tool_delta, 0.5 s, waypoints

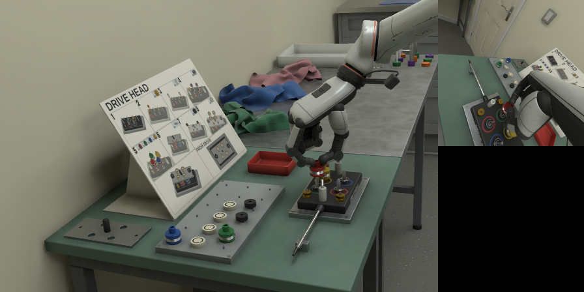R 166 508 1182, -5 100 1, -98 -4 -18, 0, tips 24 52 153, 26 81 156, 9 62 90, -14 59 80, -31 59 73. Base. Camera 599, -3 35 94, 100 9 0

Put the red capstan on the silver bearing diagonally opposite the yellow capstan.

R518458503501501500501t501509496i501491496m500502499r500502499l501500500 B500500500
